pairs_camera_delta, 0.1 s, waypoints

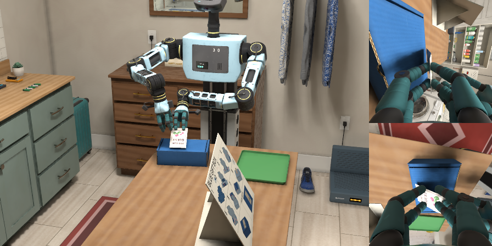R -80 20 2231, 22 92 33, 11 -36 93, 16, tips 19 -16 131, 19 16 131, -19 16 131, -19 -15 131. L -22 29 2275, -9 72 -69, -11 -69 -71, 0, tips 19 5 130, 19 -5 130, -19 -3 130, -19 6 129. Base. Camera 1842, -1 -93 -36

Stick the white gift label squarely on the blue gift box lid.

R: position x=+30 y=+43 z=-1 rotation rx=+0.7 ry=-2.5 rz=+6.5 grip=+1 thumb thumb_x=+0 thumb_y=+1 thumb_z=+0 index index_x=+0 index_y=-1 index_z=+0 middle middle_x=+0 middle_y=-1 middle_z=-1 ring ring_x=+0 ring_y=+0 ring_z=+0 | L: position x=+0 y=+26 z=+16 rotation rx=+4.8 ry=+0.6 rz=-0.4 thumb thumb_x=+0 thumb_y=-29 thumb_z=-19 index index_x=-1 index_y=+43 index_z=-43 middle middle_x=-1 middle_y=+41 middle_z=-42 ring ring_x=-1 ring_y=-38 ring_z=-31 | base forward=+0 left=+0 turn_left=+0.0
